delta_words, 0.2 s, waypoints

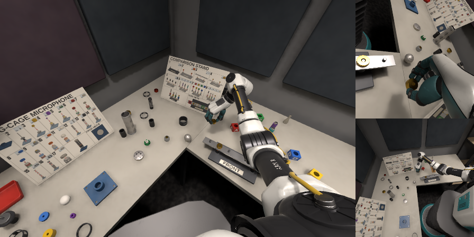R 193 604 520, -1 100 1, -97 -1 -22, 20, tips 15 28 124, 23 63 125, 6 64 125, -10 43 56, -22 42 51. Base. Head -18 48. Camera 736, 0 75 66, 100 0 0

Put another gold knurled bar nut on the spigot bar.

R right 0 tipaway 0 close 14t502518494i499491497m500490496r500500500l500500500 B444559316 E503500
